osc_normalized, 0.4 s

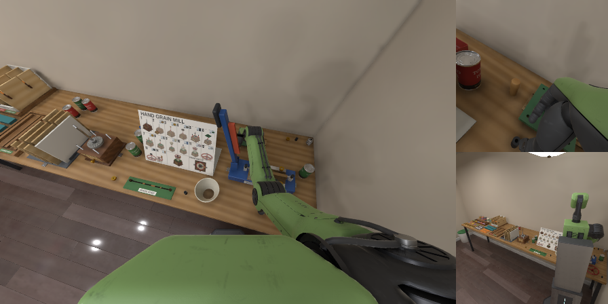R 630 -62 90, -7 23 -97, 99 -12 -10, 15, tips 15 25 124, 15 68 125, 6 44 75, -10 40 66. Base. Head 0 58. Camera 119 0 804, 53 0 -85, 0 -100 0

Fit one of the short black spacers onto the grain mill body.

[-0.002, 0.003, -0.118, 0.000, 0.002, -0.006, 0.68, 0.000, 0.000, 0.000, 0.000, 0.000, 0.000, 0.000, 0.000, 0.000, 0.000, 0.000, 0.000, 0.000, 0.000, 0.000, 0.000, 0.000]
